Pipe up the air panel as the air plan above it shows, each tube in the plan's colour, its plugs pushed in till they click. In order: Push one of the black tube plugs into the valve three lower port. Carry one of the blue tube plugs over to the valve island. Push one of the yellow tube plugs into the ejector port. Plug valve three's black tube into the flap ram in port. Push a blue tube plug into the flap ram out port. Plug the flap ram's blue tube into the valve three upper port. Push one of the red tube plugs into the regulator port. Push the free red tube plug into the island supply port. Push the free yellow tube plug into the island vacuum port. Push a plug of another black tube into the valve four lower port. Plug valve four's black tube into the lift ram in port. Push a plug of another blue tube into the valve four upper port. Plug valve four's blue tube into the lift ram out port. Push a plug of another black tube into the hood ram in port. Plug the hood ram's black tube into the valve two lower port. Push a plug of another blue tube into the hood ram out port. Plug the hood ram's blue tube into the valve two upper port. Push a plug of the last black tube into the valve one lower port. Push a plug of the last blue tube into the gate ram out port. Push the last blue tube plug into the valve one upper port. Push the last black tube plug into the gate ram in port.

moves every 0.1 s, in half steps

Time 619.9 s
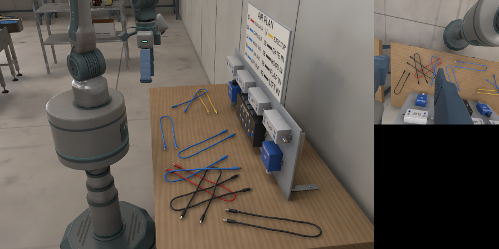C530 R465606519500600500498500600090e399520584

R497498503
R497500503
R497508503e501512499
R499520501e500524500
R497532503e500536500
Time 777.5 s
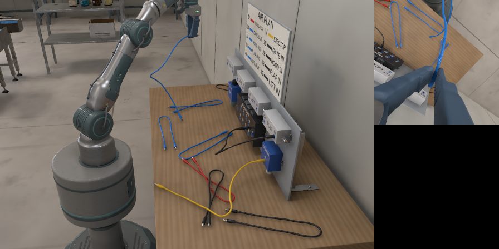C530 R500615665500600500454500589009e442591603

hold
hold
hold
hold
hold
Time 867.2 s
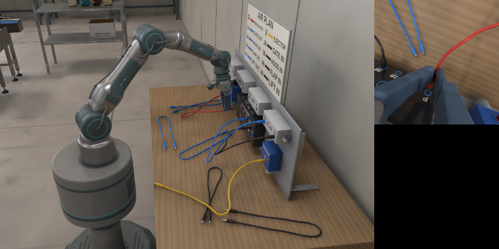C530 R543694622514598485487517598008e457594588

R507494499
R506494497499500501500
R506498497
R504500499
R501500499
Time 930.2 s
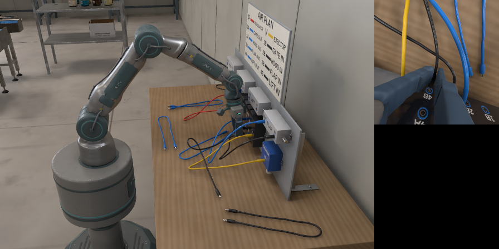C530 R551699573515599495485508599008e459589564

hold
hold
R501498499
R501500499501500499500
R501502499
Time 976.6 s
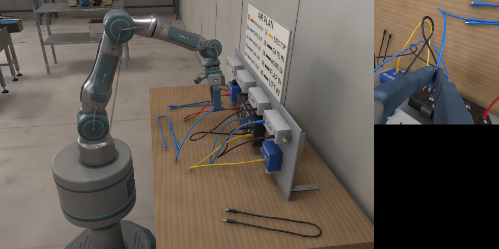C530 R528668572512594468490533594008e435576566

R579556525492490497500
R576554504497496497500
R557554486
R534550478
R517538477
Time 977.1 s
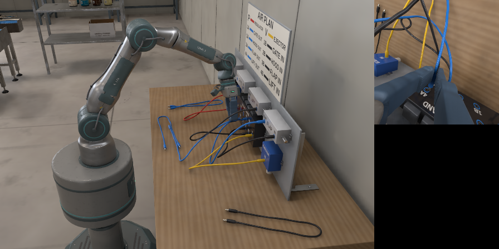C530 R546684574515592464486538592008e453585571

R507526483
R500512492
R499504496
hold
hold
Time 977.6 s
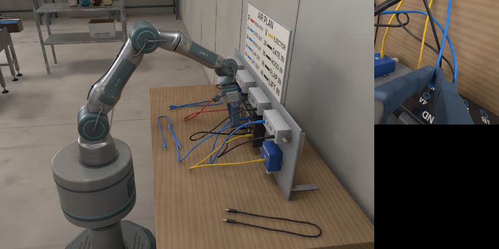C530 R547688572515592465486538592008e454586571

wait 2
R497498497
hold
R499498496
R497498497
R497498497500502500500
hold
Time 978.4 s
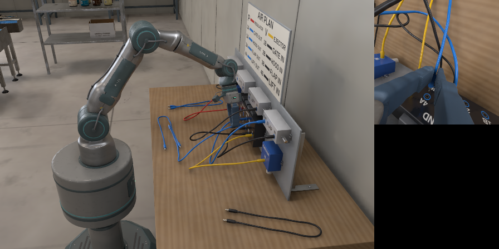C530 R547688572515592464487538592008e455586571

hold
R503496500
R508496500
R511496501499500501500
R513496499
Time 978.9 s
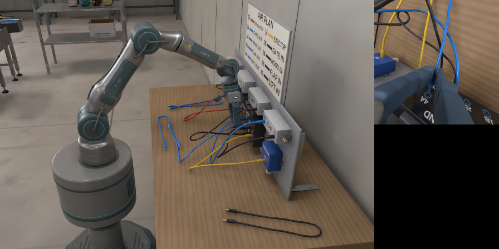C530 R549688572515592464487538592008e456588571

R511496501
R510496499
R504496499
hold
hold
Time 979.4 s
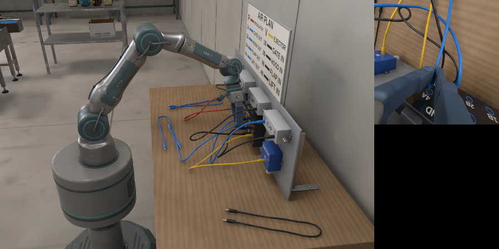C530 R551687572514592464487538592008e458589571

hold
hold
R501498499501498501500
R503500500503498500500
R504500499
R501500499
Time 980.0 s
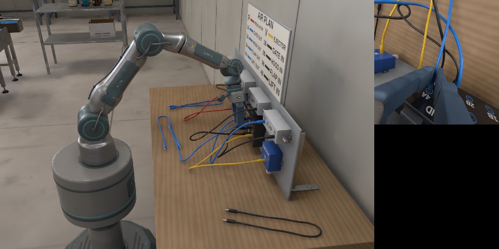C530 R552688572515593465486537592008e458589571

R501500499
R501500499
R501500499
R501502499
R503502497
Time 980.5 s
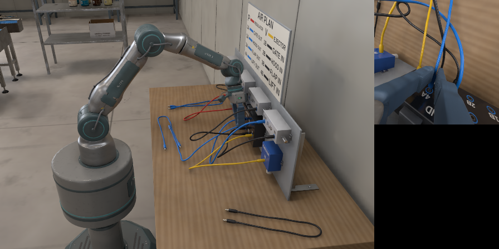C530 R553689572515593465486537592008e459590571

R503504497
R499498499
hold
hold
hold
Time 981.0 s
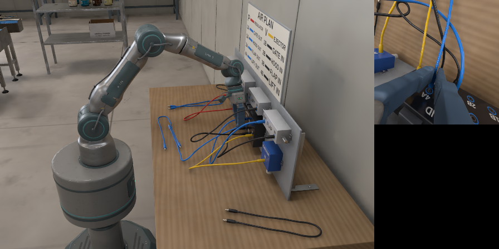C530 R553689572514593465486537592008e459590571

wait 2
R501494499
R504492499
R508492500
R508492500
R508492500
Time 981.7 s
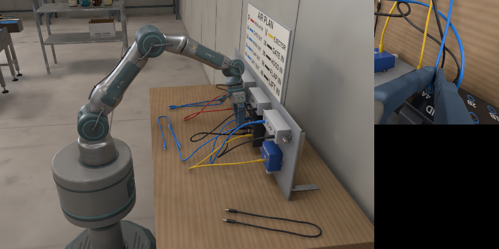C530 R553688572514593465486537592007e460591572

R511492501
R511492501500498497497
hold
R508494500
hold
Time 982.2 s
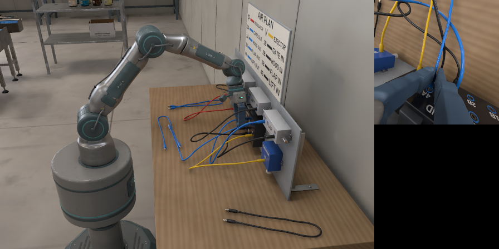C530 R553688573513593465486537592006e461591572

hold
hold
hold
R511494501
R514494501
R517492501
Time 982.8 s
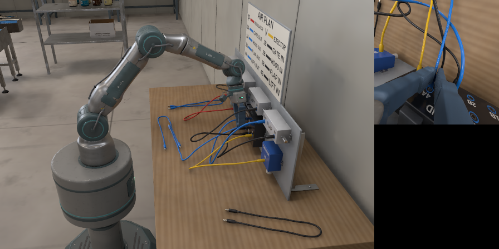C530 R553688573513593465486537592005e461591572

R520492501
R516494499500500497503
R513494499499500501506
hold
R510492499498500504497
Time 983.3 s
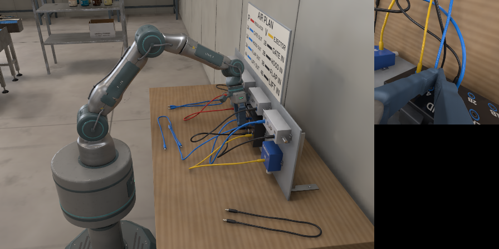C530 R555688573517592466486537592000e460591572

hold
hold
R500494497500500503511
R493496498501500501500
R489498497
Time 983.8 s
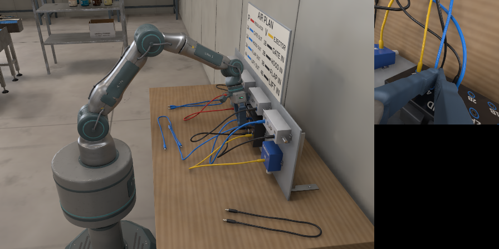C530 R555688573519592467486536592000e459590571

R489500494499500501500
R490506492500498492500
R489510494502498482500
R488510492504498486500
R492510494
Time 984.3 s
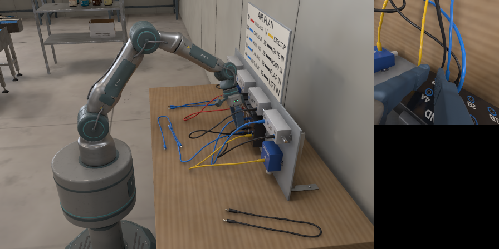C530 R553690572526591468488536592017e455586570

hold
hold
R497496497500500500483
hold
R499498499
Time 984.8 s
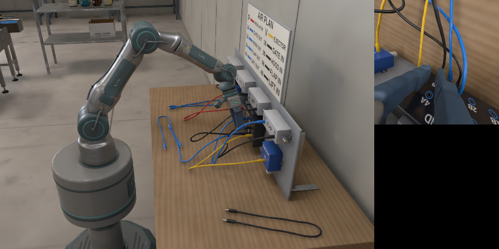C530 R552691571526591468487536592006e455586570

hold
R497498500
hold
hold
hold
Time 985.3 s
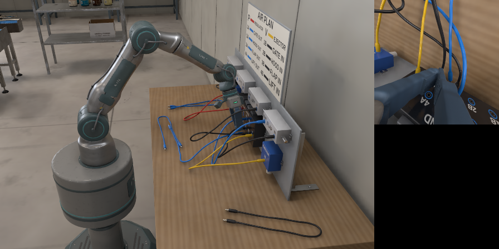C530 R552692571526591468487536592000e455586570

R499498499500500500517
hold
hold
hold
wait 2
R497496500
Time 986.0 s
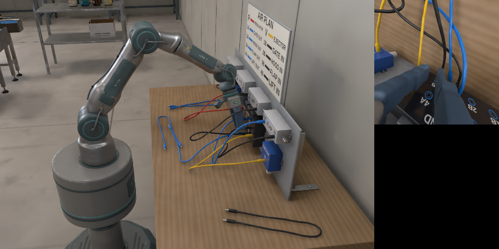C530 R552692571526591468487536592017e455586570

R497494500500502500500
R497494500
R500494500
R501494501501500499483
hold
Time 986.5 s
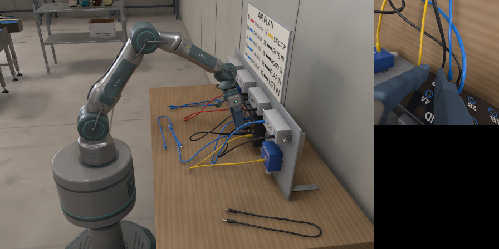C530 R553691572526591468488536593017e455586570

hold
hold
hold
hold
R489486502
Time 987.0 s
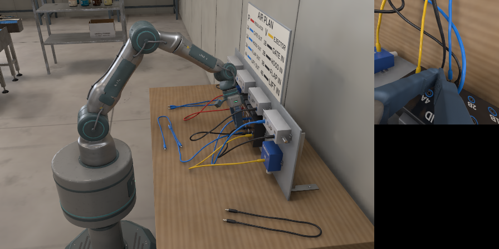C530 R553691572526591468488536593000e455586570

R476472506497500500500
R457460509494496500500
R440458508492490500500
R429466505486482502500
R424480499480476502524
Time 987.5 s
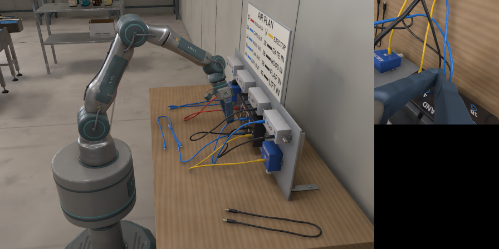C530 R540682573529589464481542589000e442579570

R422494494479474500500
R421506490477474499500
R426520483478472496500
R433532477479474497500
R445542469483480496500
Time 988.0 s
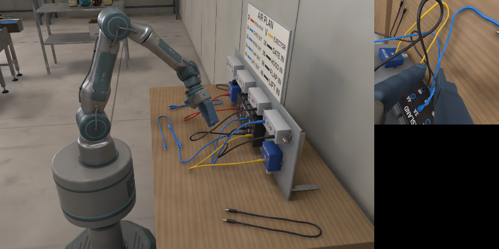C530 R521686570542579455462560571024e428573568

R458548465487484498500
R471546467493492498500
R479540471
R486530478
R489520485
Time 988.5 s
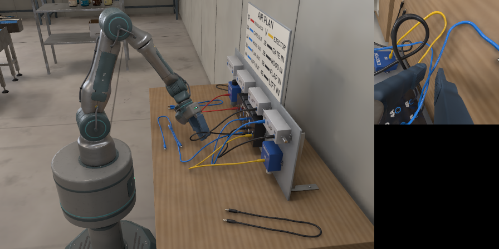C530 R514697562546575454459565564024e430574568

hold
R497500497
hold
hold
R505508493500500500496
R511516485
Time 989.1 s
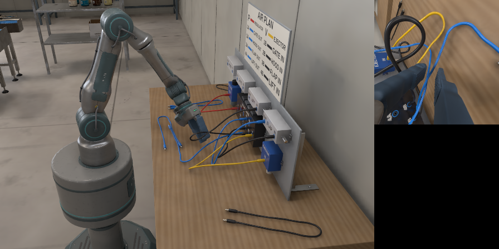C530 R513699561546576454458565564024e431574569

R515522481
R514522482503498500500
R511520485
R509514486
R506502489
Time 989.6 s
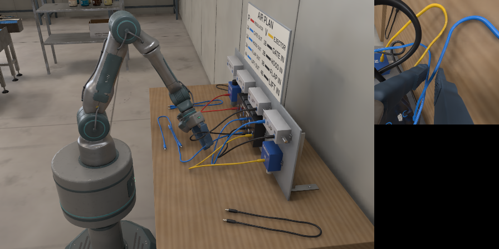C530 R517705557546576455458564564020e438577568

R505494490
R500492494
hold
hold
R499498499500500500486
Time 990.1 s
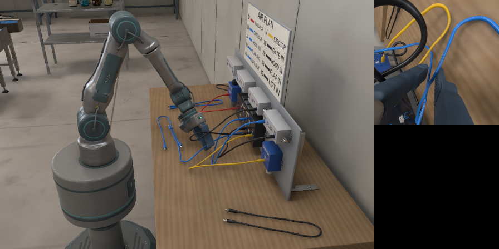C530 R518705555546576455458564564020e438577568

hold
hold
hold
hold
R497496500
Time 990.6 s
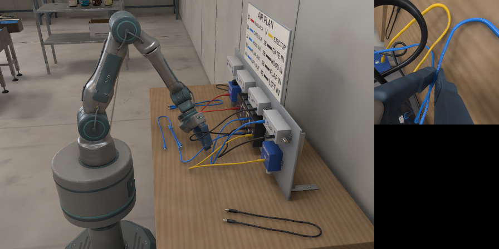C530 R518705555546576455458564564005e438577568

hold
R500496500500500500507
hold
hold
hold
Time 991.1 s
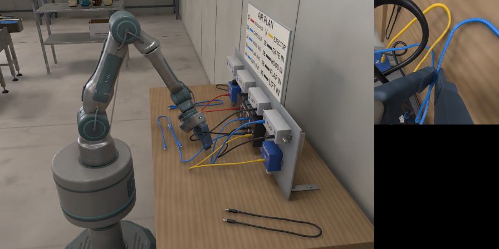C530 R518705556546576455458564564005e438577568

hold
hold
R484486506
R467474514503498497500
R453460523509498495500
R447450531513496494500
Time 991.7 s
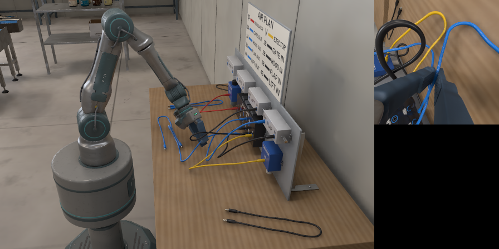C530 R512700558548577457458563566005e429573566

R446444538516492497500
R448442544518486500500
R455442551521472503500
R460446557521458505500
R471456561517452509500
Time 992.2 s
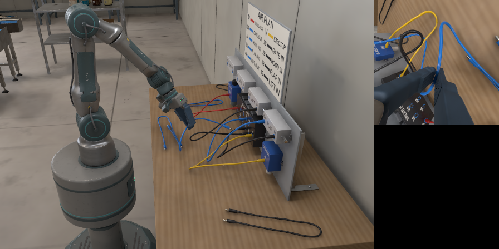C530 R499685571554582482444551565005e400568556

R484468563512452511500
R495478561507452510500
R500486554504452510500
R503492548501450510500
R505496547498448510500
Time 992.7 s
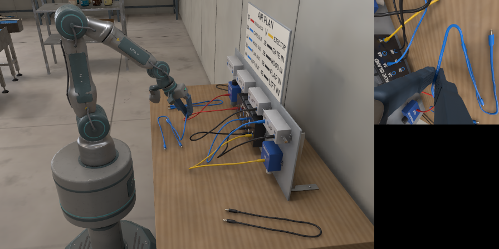C530 R497680586547588509416541536005e395568554

R506502548497446511500
R510512556494446511500
R515522562491450508500
R521536562487460506500
R522546558486472505500
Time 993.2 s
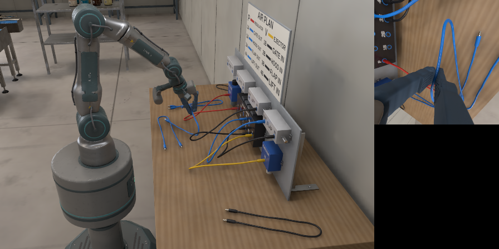C530 R501685602531593520406534491005e410569560

R522548548489482502500
R516542536493488501500
R512532522497494500500
R506520513
R503508506500500500500
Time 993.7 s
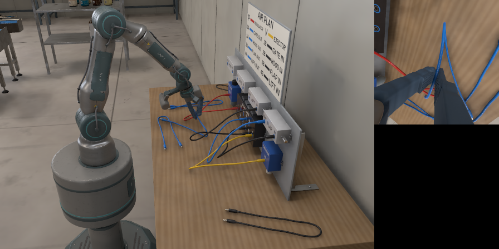C530 R506696611528595517407531480005e424572568

hold
hold
hold
hold
hold
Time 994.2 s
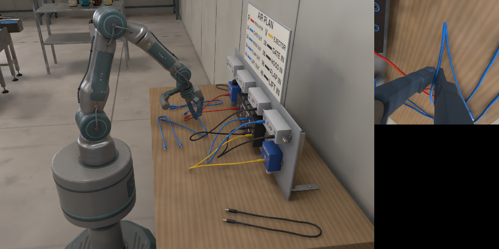C530 R506697611528595516407531480005e425572568

hold
hold
hold
hold
hold
